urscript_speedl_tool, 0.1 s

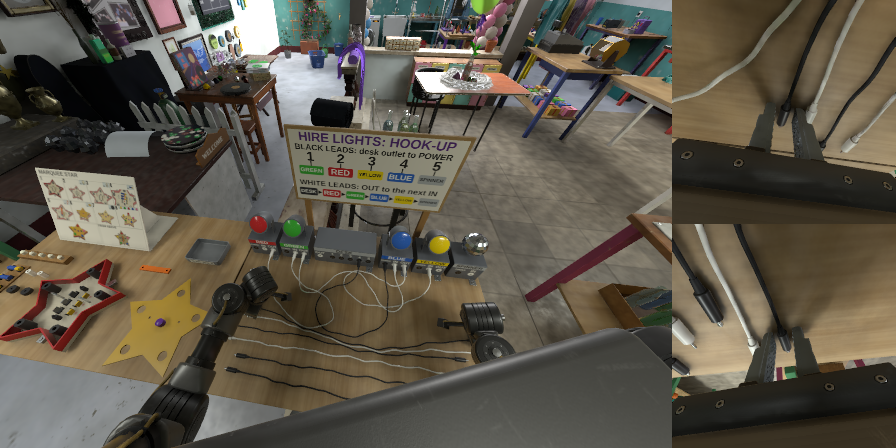R 422 753 189, 34 94 1, -2 0 100, 21. L -273 752 292, -34 94 7, -22 0 -97, 21. Base. Camera 768, 0 75 66, 100 0 0

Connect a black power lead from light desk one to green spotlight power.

speedl(in_tool([0.000, 0.000, 0.000, 0.00, 0.00, 0.00]), a=5) # right
rq_move(255) # right
speedl(in_tool([0.000, 0.000, 0.000, 0.00, 0.00, 0.00]), a=5) # left
rq_move(254) # left
set_base([0.000, 0.000, 0.00])
